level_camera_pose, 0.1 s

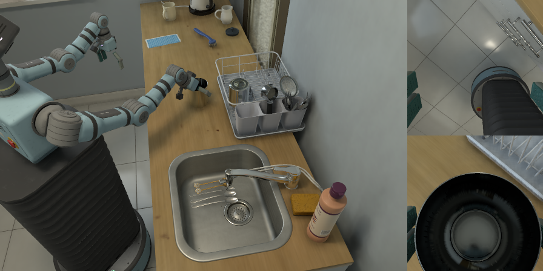R -68 974 1170, 36 80 49, 81 -1 -59, 120. L -490 916 1321, 0 100 0, 81 0 -58, 120. Camera 1189, -3 74 67, 100 5 0
R483743543536580549581499441120 L377729580500600500581500442120

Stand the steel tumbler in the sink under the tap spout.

R483744543536579549581500441082 L378729580
